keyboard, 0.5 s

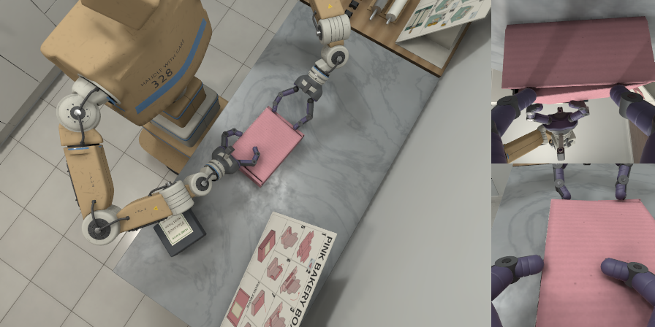R 10 981 263, 63 41 66, 71 5 -70, 51, tips 0 -35 132, 0 33 133. L 132 981 343, -54 57 -62, 75 -1 -67, 74, tips 0 45 146, 0 -45 147. Base. Camera 1068, 0 98 19, 100 0 0

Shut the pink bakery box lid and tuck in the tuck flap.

R> f5 z3 index 0 1 1 L> z5
